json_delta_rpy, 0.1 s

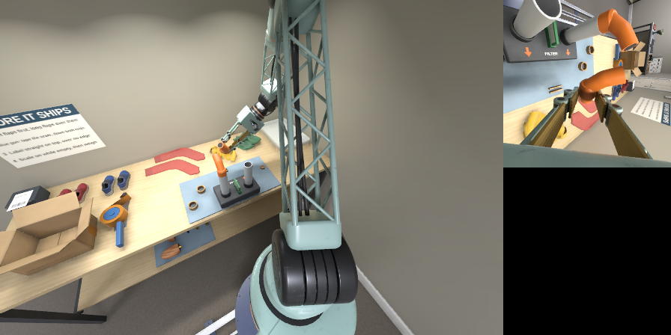R 683 -244 246, 29 67 -68, 36 58 73, 43. Base. Camera 39 156 856, 51 -47 -73, -68 -73 0

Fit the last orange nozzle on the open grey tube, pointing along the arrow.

{"arm": {"position": {"x": -6.7, "y": -4.3, "z": 3.7}, "rotation": {"roll": 1.7, "pitch": 3.0, "yaw": -2.4}, "grip": 0.19}}
